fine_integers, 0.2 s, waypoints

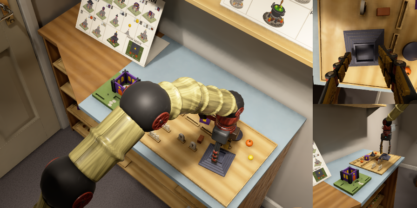R 573 -345 76, 1 0 -100, 97 -23 1, 61. Base. Camera -185 -347 1305, 58 18 -80, 29 -96 0
57323,-34540,7582,24610,19399,98,6073,0,0,0

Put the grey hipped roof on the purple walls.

57354,-34555,6111,24663,19314,191,4373,6,-6,-2
